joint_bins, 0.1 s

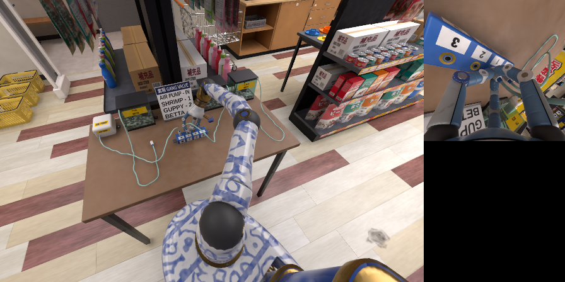R joints 67 81 74 58 140 -87 89, 541 -254 852, 4 56 -82, 23 80 56, 10, tips 0 -9 143, 12 2 144, -15 9 146. Torso joints 498. Camera -5 97 1518, 46 -45 -77, -70 -72 0

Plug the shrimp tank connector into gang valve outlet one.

128 128 128 127 128 127 128 28 128 126 128 130 129 128 127 129 128 128
